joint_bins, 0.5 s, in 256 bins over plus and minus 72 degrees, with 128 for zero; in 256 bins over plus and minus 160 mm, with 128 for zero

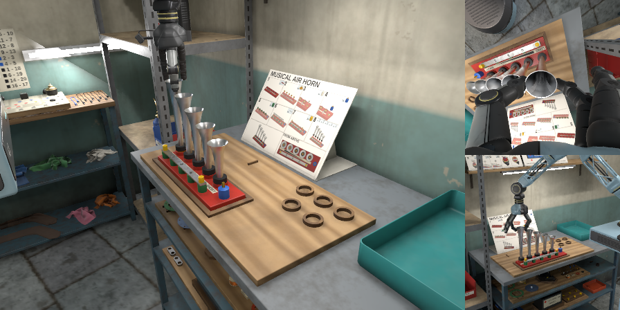R joints -40 39 -4 94 4 48 -32, 635 425 289, -1 0 -100, 41 91 0, 45, tips 0 -37 176, 30 99 175, 0 31 177, -30 99 175. Torso joints 709. Base. Camera 211 -593 523, 48 77 -42, 84 -54 -4

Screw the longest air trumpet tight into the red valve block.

114 130 107 128 147 130 208 50 128 128 128 128 126 129 128 128 128 128 127 128 128 128 128 128
